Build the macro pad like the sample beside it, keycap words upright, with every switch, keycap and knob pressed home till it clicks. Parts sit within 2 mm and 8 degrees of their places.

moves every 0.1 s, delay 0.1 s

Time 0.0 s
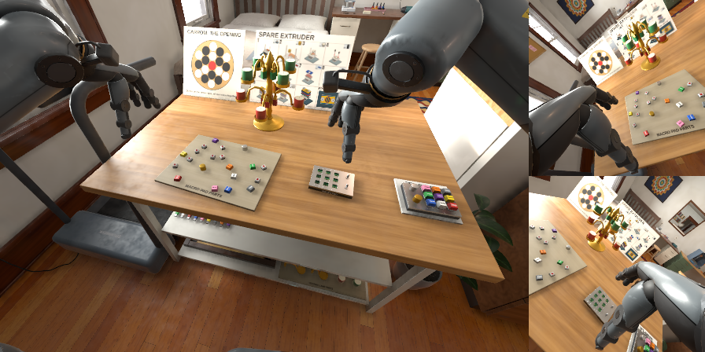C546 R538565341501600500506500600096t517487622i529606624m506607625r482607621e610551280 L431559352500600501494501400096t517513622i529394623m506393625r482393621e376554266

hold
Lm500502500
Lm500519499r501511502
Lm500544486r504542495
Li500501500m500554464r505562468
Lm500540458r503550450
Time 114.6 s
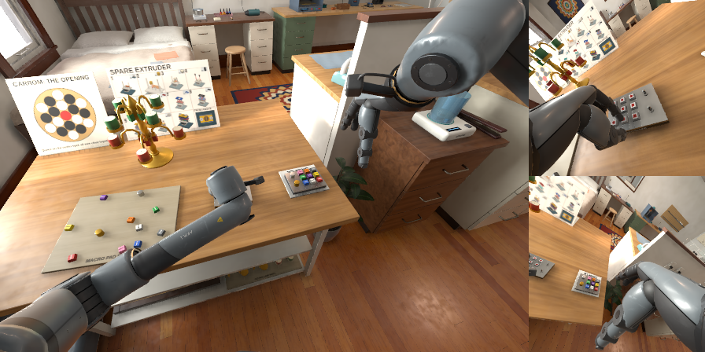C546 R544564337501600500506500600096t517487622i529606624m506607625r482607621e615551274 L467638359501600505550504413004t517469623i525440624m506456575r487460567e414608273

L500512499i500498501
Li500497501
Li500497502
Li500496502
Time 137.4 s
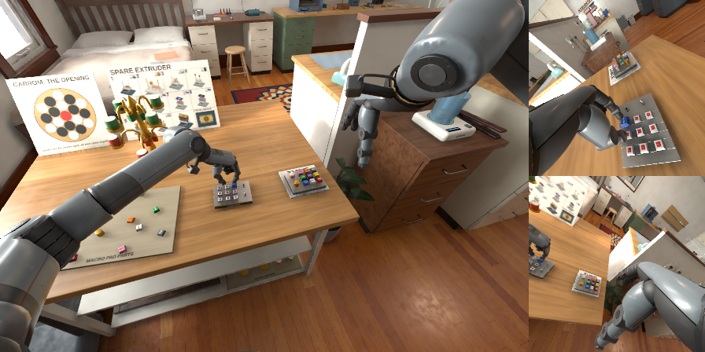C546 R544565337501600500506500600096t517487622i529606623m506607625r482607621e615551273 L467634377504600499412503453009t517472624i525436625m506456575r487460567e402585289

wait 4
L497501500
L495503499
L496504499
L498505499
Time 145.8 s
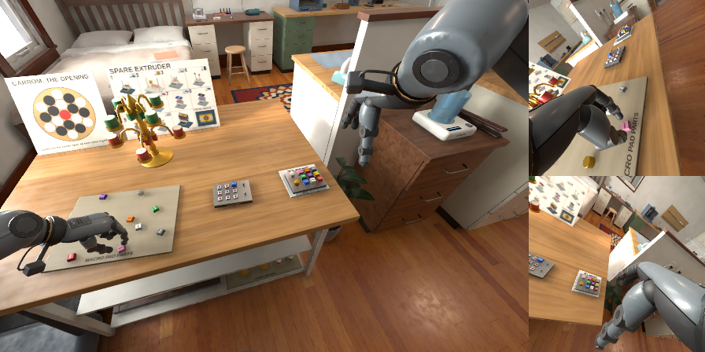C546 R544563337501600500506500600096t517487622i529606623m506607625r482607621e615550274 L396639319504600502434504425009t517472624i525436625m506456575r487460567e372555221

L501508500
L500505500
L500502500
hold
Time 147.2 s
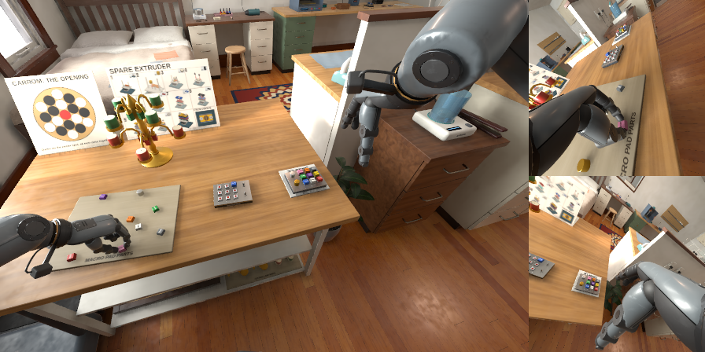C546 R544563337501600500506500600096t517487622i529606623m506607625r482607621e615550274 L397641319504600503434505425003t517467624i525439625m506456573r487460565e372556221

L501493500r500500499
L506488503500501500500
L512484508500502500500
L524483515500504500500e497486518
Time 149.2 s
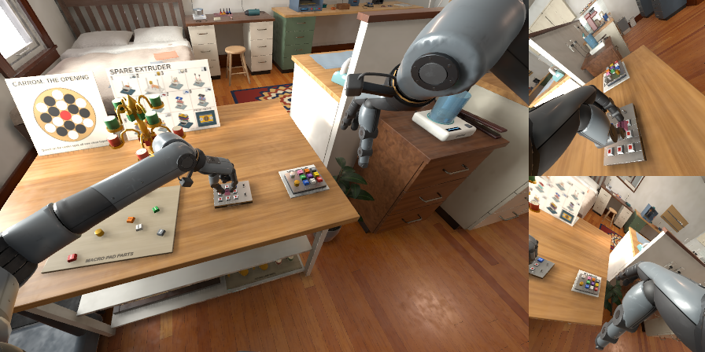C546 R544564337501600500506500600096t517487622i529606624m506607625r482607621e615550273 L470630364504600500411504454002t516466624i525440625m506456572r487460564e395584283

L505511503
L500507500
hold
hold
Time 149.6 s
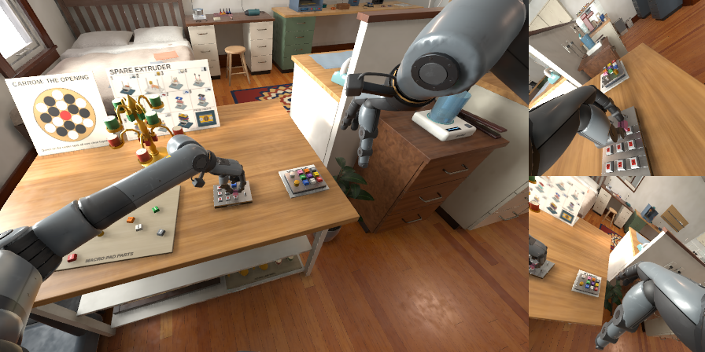C546 R544564337501600500506500600096t517487622i529606624m506607625r482607621e615550273 L473634365504600501411504455002t516466624i525440625m506456572r487460564e397586283

hold
hold
hold
hold
hold
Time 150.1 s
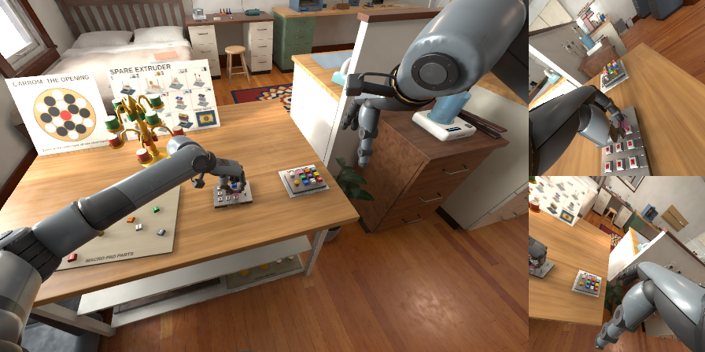C546 R544564337501600500506500600096t517487622i529606624m506607625r482607621e615550273 L473634365504600501411504455002t516466624i525440625m506456572r487460564e397586283

hold
L499504499500497498500
L498507498500494496500
L498507498500495497500
L499506500
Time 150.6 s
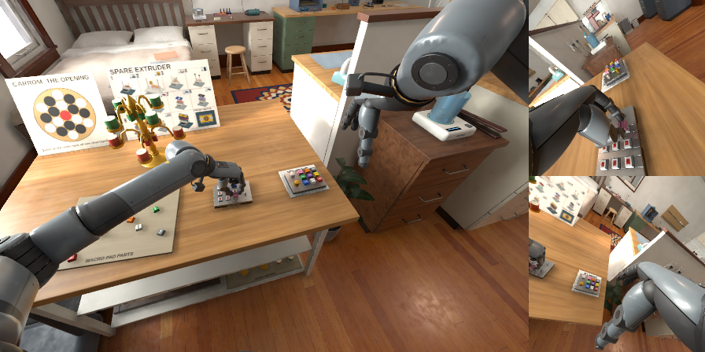C546 R544564337501600500506500600096t517487622i529606624m506607625r482607621e615550273 L473636365508600502414508450002t516466624i525440625m506456572r487460564e396587281

L500504500
hold
hold
hold
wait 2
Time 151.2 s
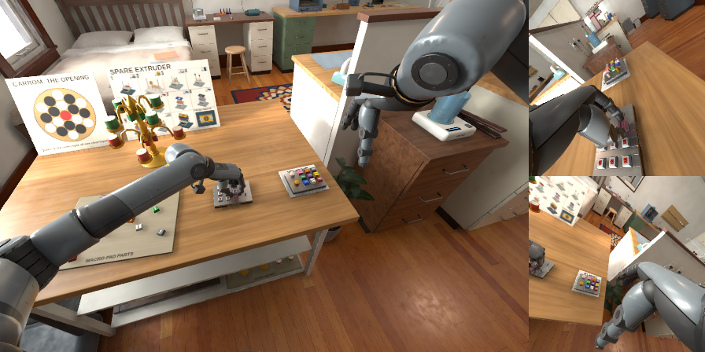C546 R544564337501600500506500600096t517487622i529606624m506607625r482607621e615550273 L473637365508600502414508450002t516466624i525440625m506456572r487460564e396588281

hold
Lt501498500i500502500
Lt500499500i500499500
Lt500501500
L500500500t500502500i500498500
L500497500t500503500i500498500
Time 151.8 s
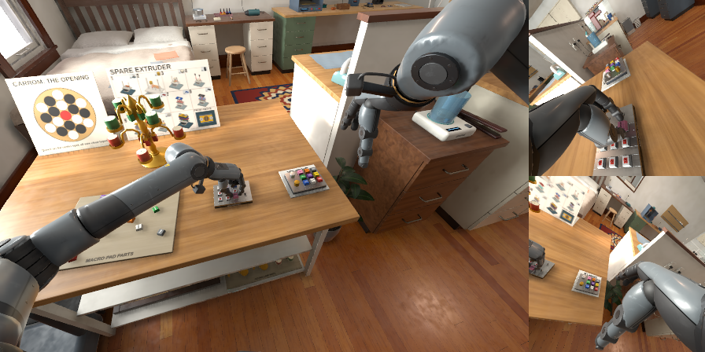C546 R544564337501600500506500600096t517487622i529606623m506607625r482607621e615550273 L473637365508600502414508450004t516468624i525438625m506456572r487460564e396588281

L500494500t500503500i500497500
L497493499t500503500i500498500m500500501r500500501
L494494498499500502500m500500502r500500502
L491496498498500503500t501501500m500500502
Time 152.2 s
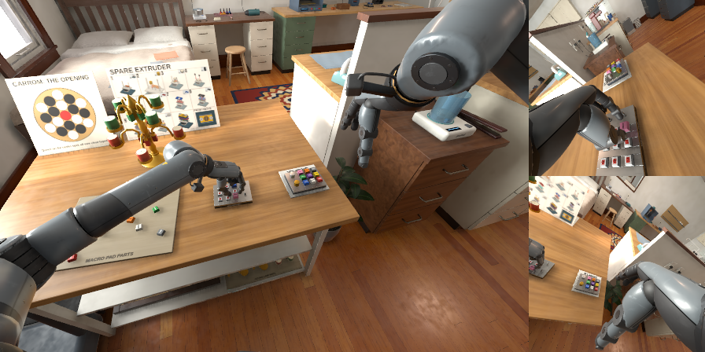C546 R544564337501600500506500600096t517487622i529606623m506607625r482607621e615550273 L471635364507600501414506450009t516471624i525436625m506456573r487460565e395587281

L490499498498500503500m500500502
L493505498r500500501
L497510499
L500512499
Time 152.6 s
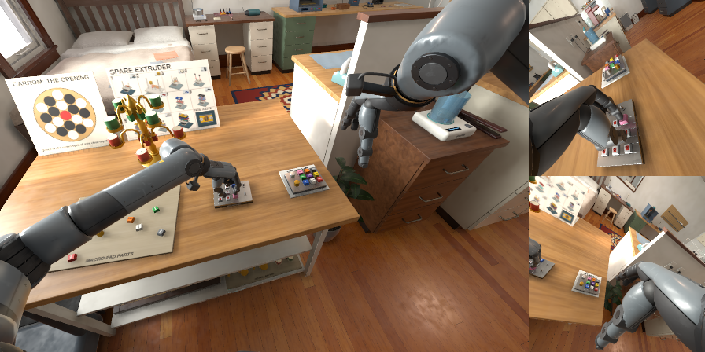C546 R544564337501600500506500600096t517487622i529606623m506607625r482607621e615550273 L469636364505600500414504450009t517471624i525436625m506456575r487460566e395586280

L499515499
L499515499
hold
Li500496501
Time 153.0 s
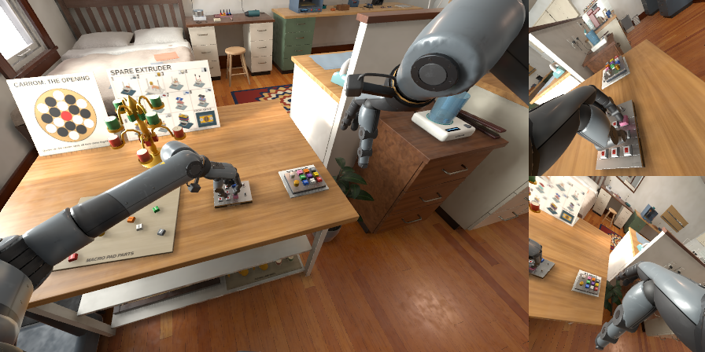C546 R544564337501600500506500600096t517487622i529606624m506607625r482607621e615550274 L469636365506600501414506450007t517471624i525439624m506456575r487460567e395587281

Li500495502
hold
Li501494502
Li501493502
hold
L497513499i501492503
L497506499
L498499499i501492503
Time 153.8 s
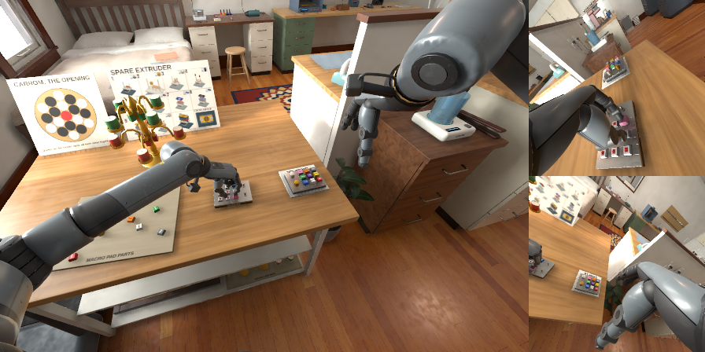C546 R544564337501600500506500600096t517487622i529606624m506607625r482607621e615550274 L469636364506600500414505450009t517471624i525436625m506456575r487460567e394586281

L499493500
L499487500
L493482497i500503499
L484482493i500505498
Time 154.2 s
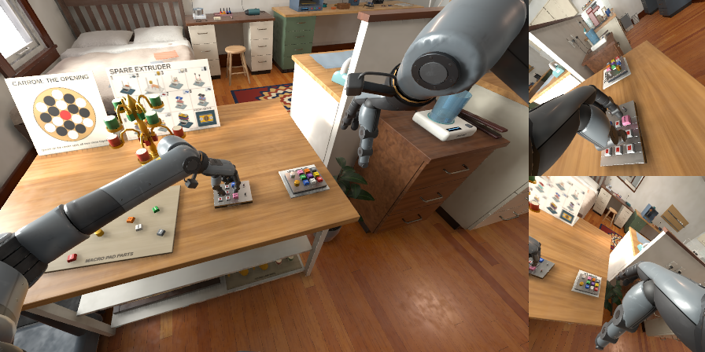C546 R544564337501600500506500600096t517487622i529606623m506607625r482607621e615550273 L467631363504600499414503450011t517471624i525431627m506456575r487460567e393584280

L470485488500498500500
L459490484500497500500i500502499
L454495483500497500500
L454498482500498500500e476478470
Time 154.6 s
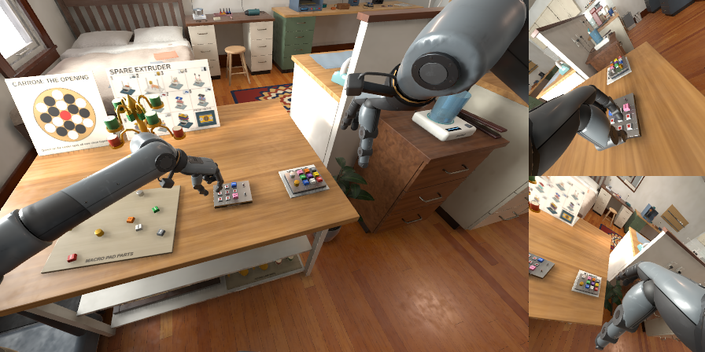C546 R544564337501600500506500600096t517487622i529606623m506607625r482607621e615550273 L451626357504600500416504446009t517471624i525436625m506456575r487460567e383577269

L455500482500498500500
L454502482500497500500
L454504482500497500500
L454505482500497500500
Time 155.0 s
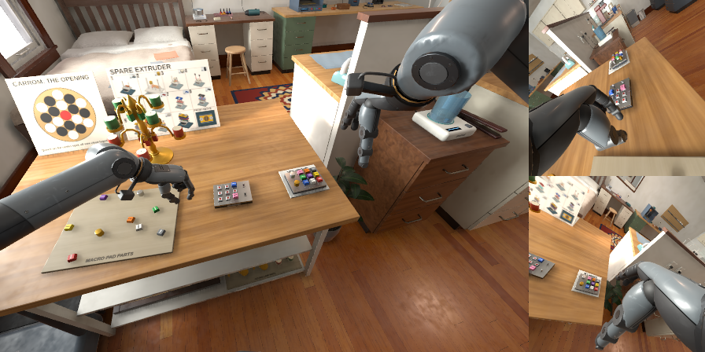C546 R544564337501600500506500600096t517487622i529606623m506607625r482607621e615550273 L431627349504600501418504443009t517471624i525436625m506456575r487460567e374567255

L455507483500497500500
L455508483500498500500
L455510482500498500500
L457513483500497500500
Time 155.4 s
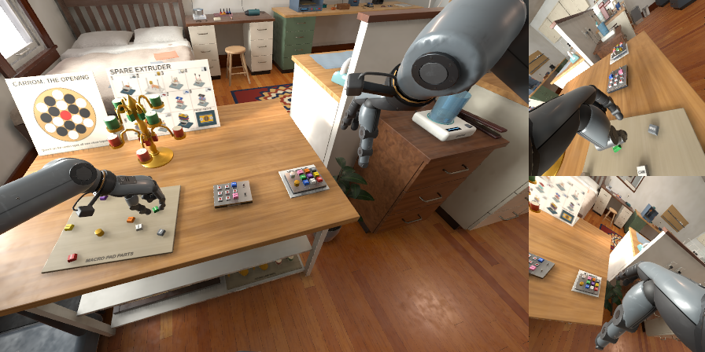C546 R544564337501600500506500600096t517487622i529606623m506607625r482607621e615550273 L411630341505600502420505440009t517471624i525436625m506456575r487460567e371560244

L465516486
L476518490499499500500
L488516496
L497512499e501504502
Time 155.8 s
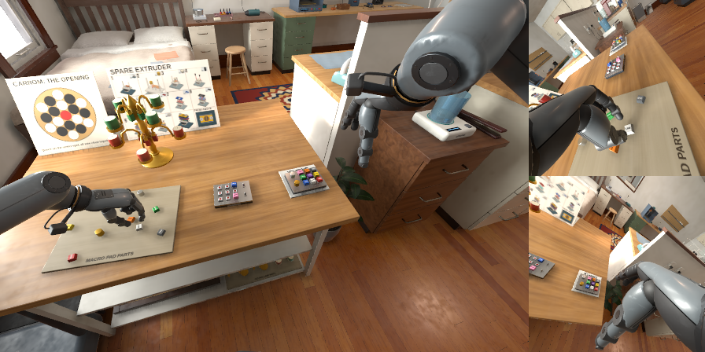C546 R544564337501600500506500600096t517487622i529606624m506607625r482607621e615550273 L400638337505600502421505438009t517471624i525436625m506456575r487460567e371562240

L501506500e500499502
hold
L500500500
hold
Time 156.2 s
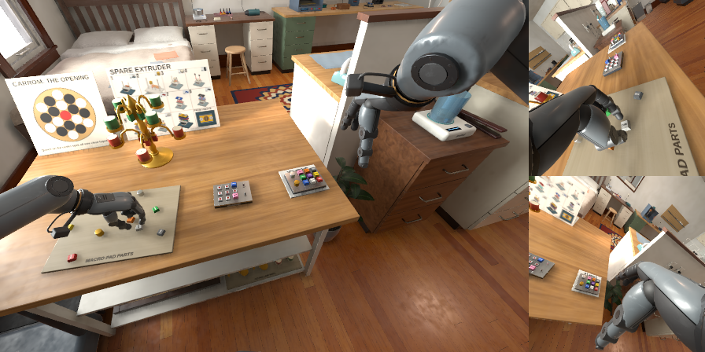C546 R544564337501600500506500600096t517487622i529606624m506607625r482607621e615550273 L400639337505600501421505438009t517471624i525436625m506456575r487460567e371562240

L500500500
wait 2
L503503500
L505506501
L504508501
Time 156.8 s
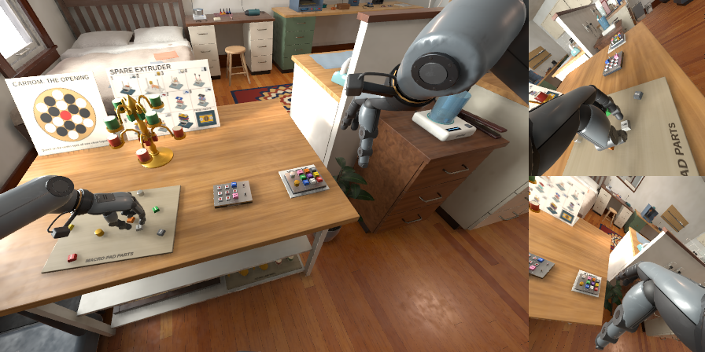C546 R544564337501600500506500600096t517487622i529606624m506607625r482607621e615550273 L401640337505600501421505438009t517471624i525436625m506456575r487460567e371563241

L501507500500500501500
L500504500
hold
hold
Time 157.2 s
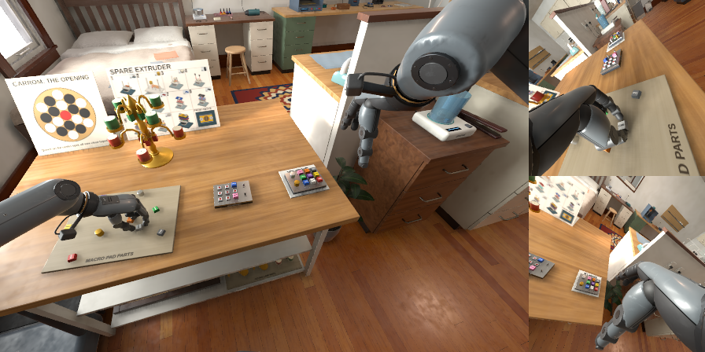C546 R544564337501600500506500600096t517487622i529606624m506607625r482607621e615550273 L401642337504600502421504438009t517472624i525436625m506456575r487460567e372564241

hold
L500500500t500497500i500503500
L500499499t500495500i500505500
Lt500494500
L500499500t500495500i500505500
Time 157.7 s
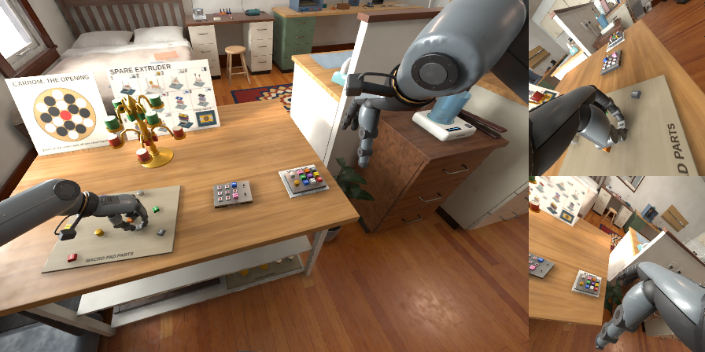C546 R544564337501600500506500600096t517487622i529606624m506607625r482607621e615550273 L402642337504600501421504438004t517468624i525439625m506456575r487460567e372564241

Lt500498499i500503499
Lm500500499r500500499
Li500502499m500500498r500500498
L500499500
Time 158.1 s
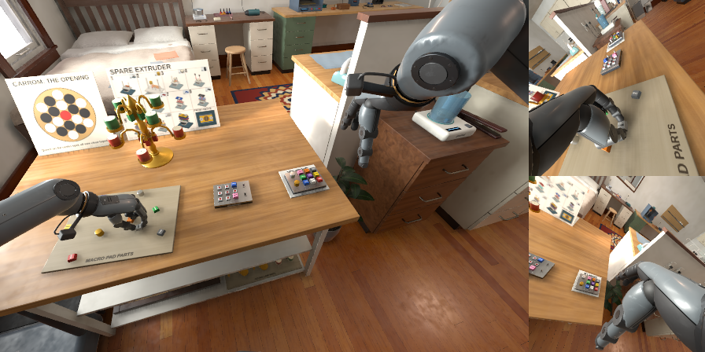C546 R544564337501600500506500600096t517487622i529606624m506607625r482607621e615550273 L401642337504600501421504438003t516468624i525440625m506456574r487460566e372564241

L500496500
L501493500
L505488503500497500500
L509484506500494500500
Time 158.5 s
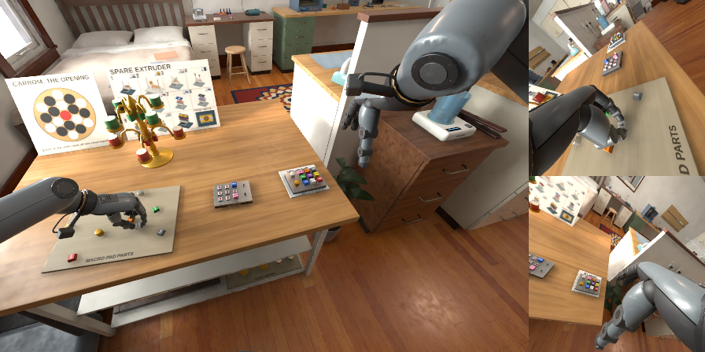C546 R544564337501600500506500600096t517487622i529606624m506607625r482607621e615550273 L402639338504600502423504437003t516468623i525440625m506456573r487460565e371562241

L516484510500489500500
L523486514500485500500
L527488517501483500500
L528490518501482500500
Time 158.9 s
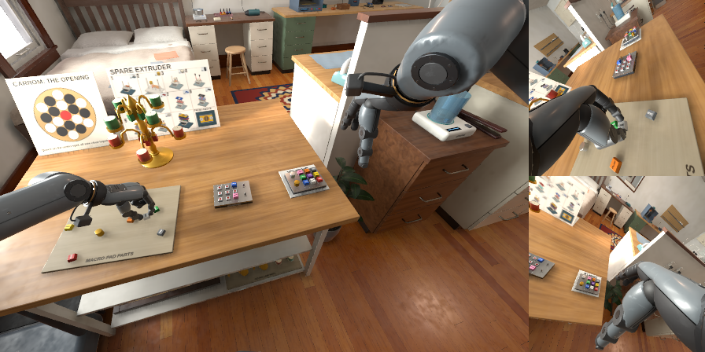C546 R544564337501600500506500600096t517487622i529606624m506607625r482607621e615550273 L411633343503600502437504422003t516468623i525440625m506456573r487460565e371555244

L529492517500482500500
L529494517500482500500
L530495518501481500500
L529495518501481500500
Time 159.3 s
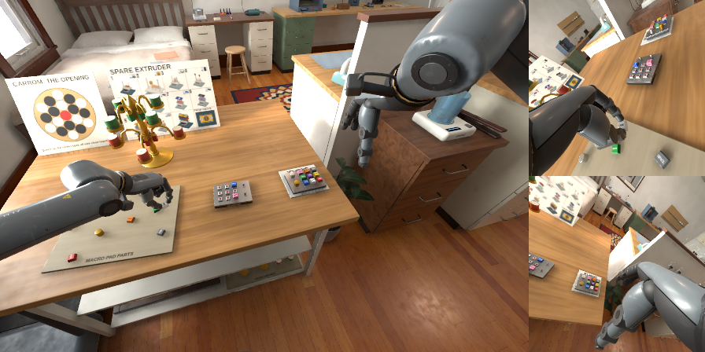C546 R544564337501600500506500600096t517487622i529606624m506607625r482607621e615550273 L424630351503600503460503408003t516468623i525440625m506456573r487460565e373565249

L529496518501481500500
L528497518501482500500
L529497518501482500500
L529498517500481500500
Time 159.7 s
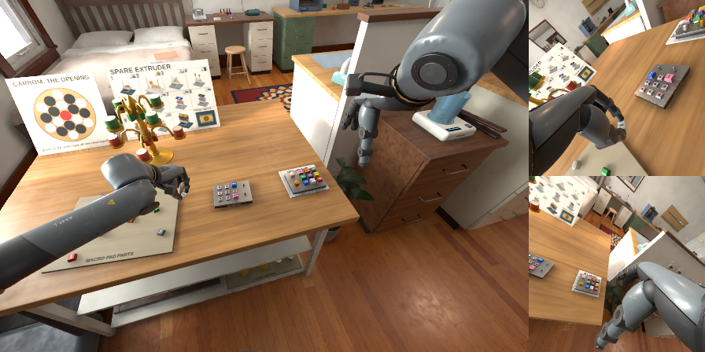C546 R544564337501600500506500600096t517487622i529606624m506607625r482607621e615550273 L437628359502600504487504401003t516468623i525440625m506456573r487460565e380582258

L529499517500481500500
L529499517501482501500
L529500517501482501500
L529502517500482500500
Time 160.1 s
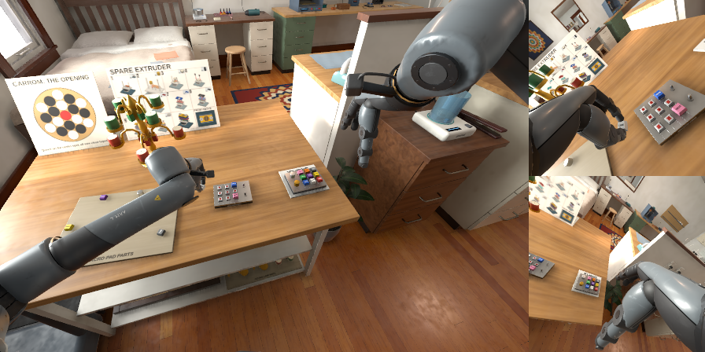C546 R544564337501600500506500600096t517487622i529606624m506607625r482607621e615550273 L449628367501600505516504401003t516468623i525440625m506456573r487460565e394593271

L529503517500483500500
L528504516500483500500
L524507513500485501500
L518510510501489501500
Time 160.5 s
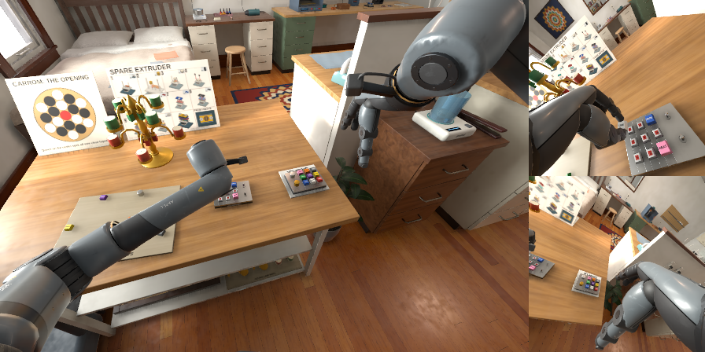C546 R544564337501600500506500600096t517487622i529606623m506607625r482607621e615550273 L461630374499600504540504409003t516468623i525440625m506456573r487460565e410598283

L509512506501494500500
L502511501
L499506499
hold
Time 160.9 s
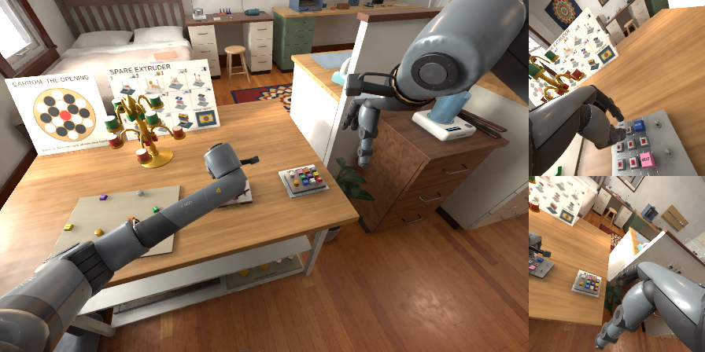C546 R544564337501600500506500600096t517487622i529606623m506607625r482607621e615550273 L463634375499600505545505411003t516468623i525440625m506456573r487460565e414600284

L500500500
hold
hold
hold
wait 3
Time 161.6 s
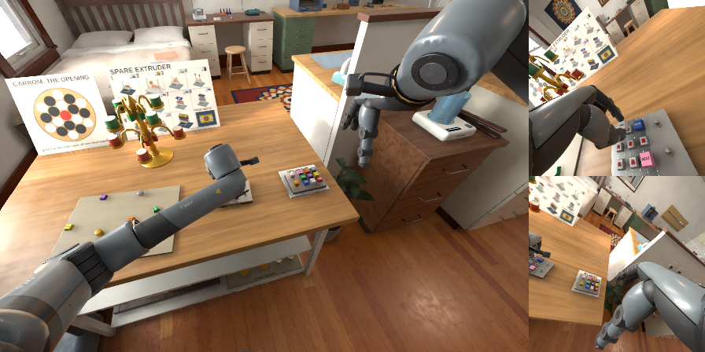C546 R544564337501600500506500600096t517487622i529606624m506607625r482607621e615550273 L463634375499600505545505411003t516468623i525440625m506456573r487460565e413600284

L501504500500499499500
L501508499501497499500
L501508499
L500506500
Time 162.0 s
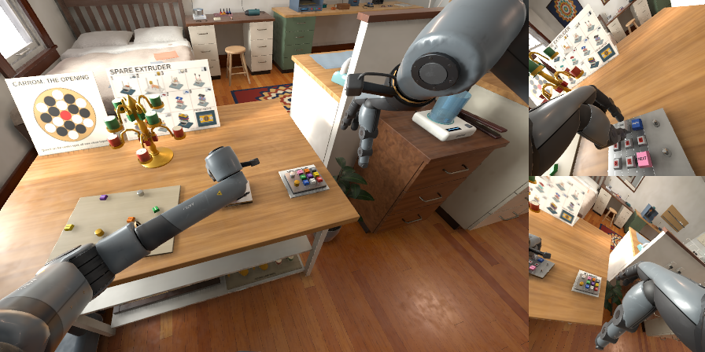C546 R544564337501600500506500600096t517487622i529606624m506607625r482607621e615550273 L464637375500600505547505412003t516468623i525440625m506456573r487460565e414601284

L500503500
hold
L500500500500500499500
hold
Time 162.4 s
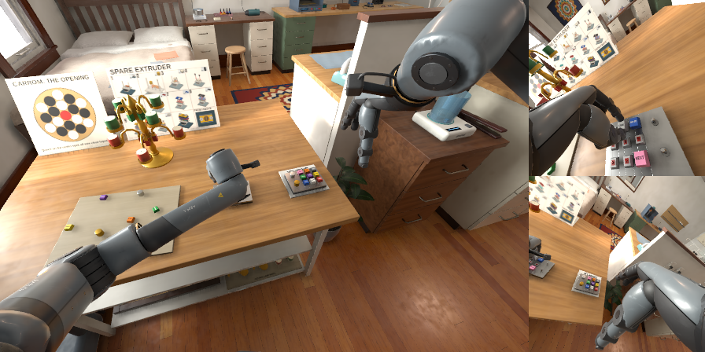C546 R544564337501600500506500600096t517487622i529606624m506607625r482607621e615550273 L464638375500600505547505412003t516468623i525440625m506456573r487460565e414601283

hold
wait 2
Lt501499500i500501500
L500500500500499500500t500499500i500501500
Lt500501500i500499500
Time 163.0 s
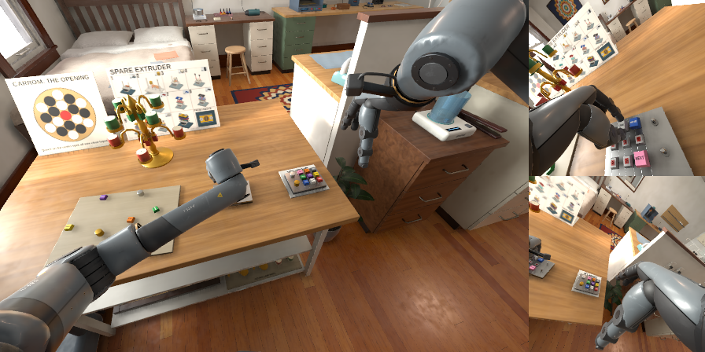C546 R544564337501600500506500600096t517487622i529606624m506607625r482607621e615550273 L464638375501600505548504412004t517468624i525440625m506456573r487460565e414601283

L500499500500500500500t500502500i500498500
L500497500t500503500i500497500
L500494499i500497500
L500493497m500500501r500500501
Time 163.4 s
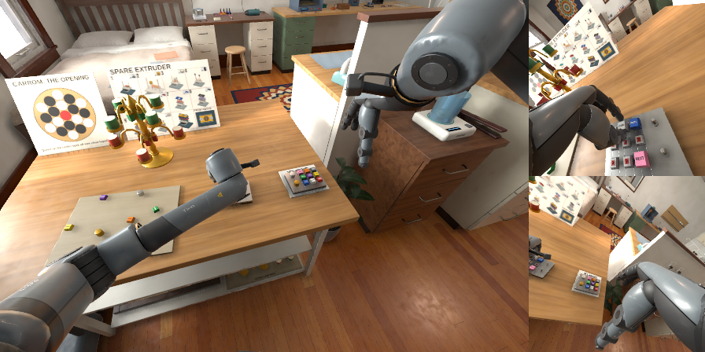C546 R544564337501600500506500600096t517487622i529606624m506607625r482607621e615550273 L464637375501600505548504412007t516471624i525437625m506456573r487460565e414601283

L501494494499500500500m500500502
L502496490r500500502e496498498
L502499489499500500500
L501505492
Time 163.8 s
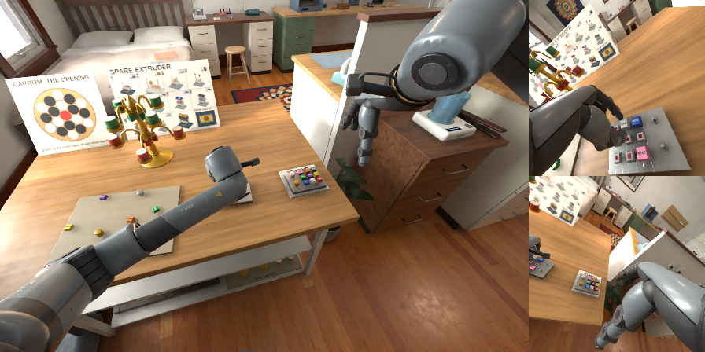C546 R544564337501600500506500600096t517487622i529606624m506607625r482607621e615550273 L464635372501600505548504412009t516471624i525436625m506456575r487460566e413601282

L500510497
L500512500
L501515499
L501515499
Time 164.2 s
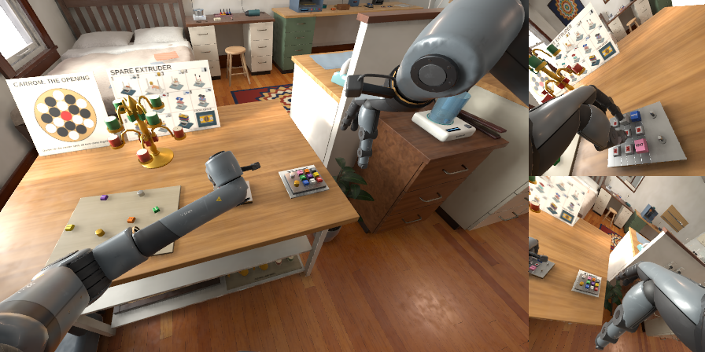C546 R544564337501600500506500600096t517487622i529606623m506607625r482607621e615550274 L464637372501600506548505412008t516471624i525438624m506456575r487460567e413602282

L501515499497501500500i500498501
Li500497501
hold
hold
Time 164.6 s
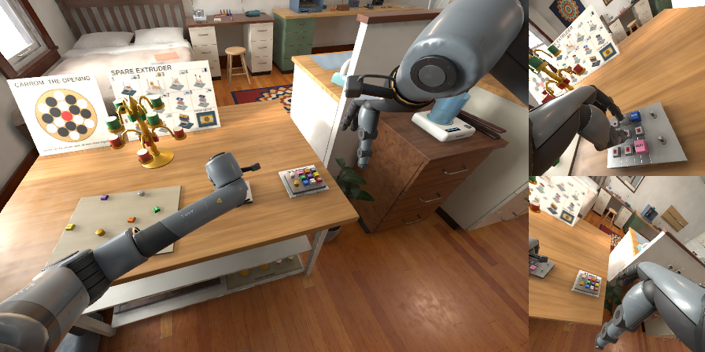C546 R544564337501600500506500600096t517487622i529606623m506607625r482607621e615550274 L464637372501600507548506412008t516471624i525438624m506456575r487460567e413602282

Li500496502
L501515498i500495502
L501517499
L500518499
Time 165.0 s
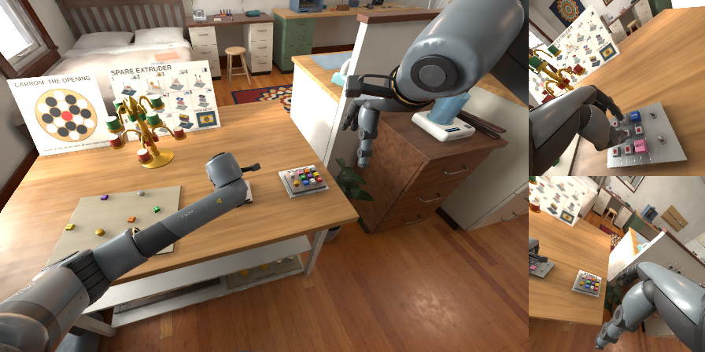C546 R544564337501600500506500600096t517487622i529606623m506607625r482607621e615550274 L464637372501600507548506412008t516471624i525437624m506456575r487460567e413602282

L501518499
Li500494502
hold
hold
Li501493502
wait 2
L501513499i501492502
L501507499
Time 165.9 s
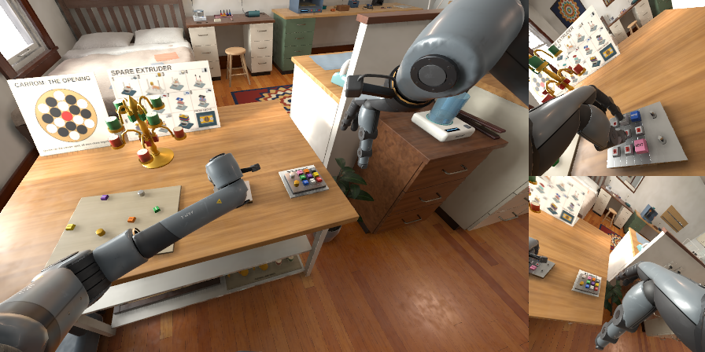C546 R544564337501600500506500600096t517487622i529606624m506607625r482607621e615550274 L464637372501600507548506412008t516471624i525437624m506456575r487460567e413602283

L501503500
L500499501
L500496501
L500494500i500498501
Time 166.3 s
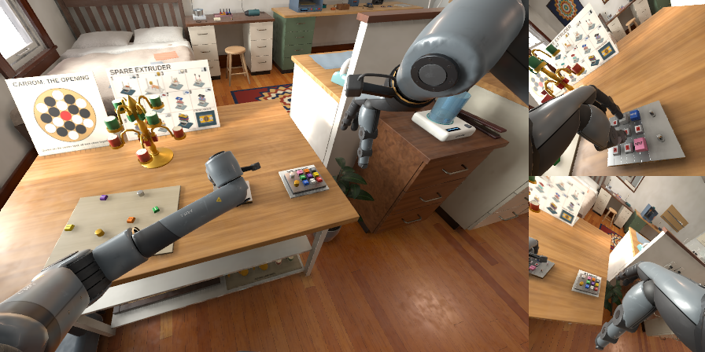C546 R544564337501600500506500600096t517487622i529606623m506607625r482607621e615550273 L464636371501600504547503412011t516471624i526431626m506456575r487460567e413601282

L500495499i500504499
Li500506499
hold
Li500502499
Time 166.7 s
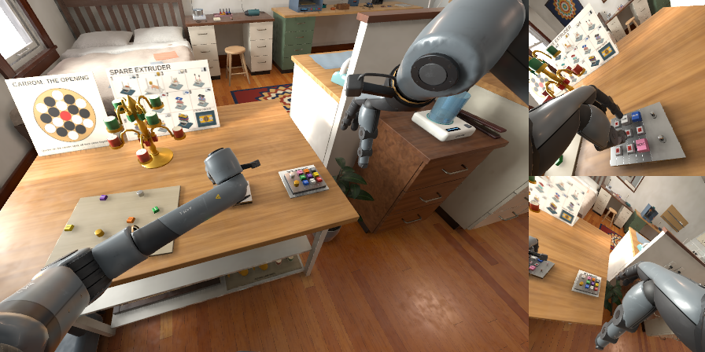C546 R544564337501600500506500600096t517487622i529606624m506607625r482607621e615550273 L464634371501600504547503412010t516471624i525434626m506456575r487460567e413601282

hold
L500500500
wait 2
L501497500
L499493500
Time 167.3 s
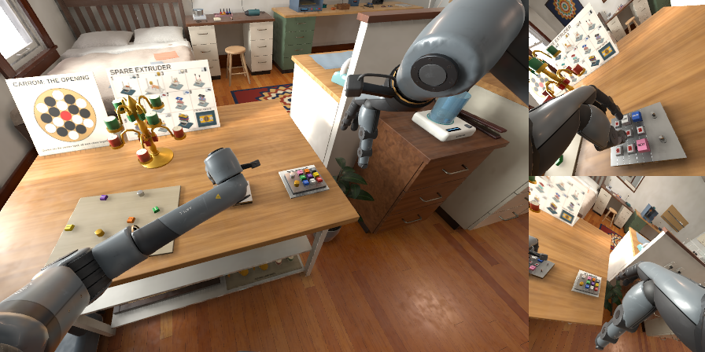C546 R544564337501600500506500600096t517487622i529606623m506607625r482607621e615550273 L465634371501600504547503412009t516471624i525435625m506456575r487460567e413601282

L493487498500498500500
L485483495500496500500
L473485490500493500500e484496493
L462490486500490501500e478496487
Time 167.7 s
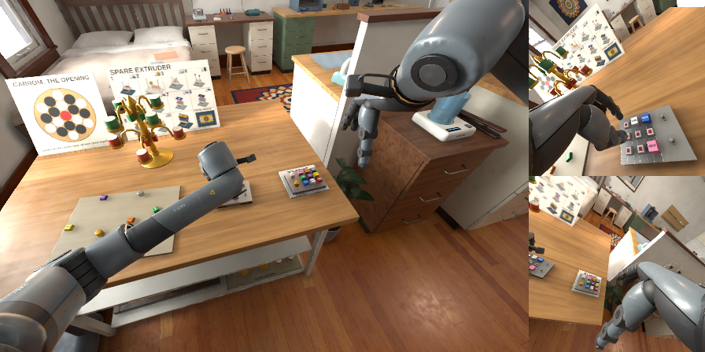C546 R544564337501600500506500600096t517487622i529606623m506607625r482607621e615550273 L458628368501600504553503415009t516471624i525435625m506456575r487460567e409600280

L456495485500488501500
L455498485500488500500
L455501485500489501500
L456504485499489501500
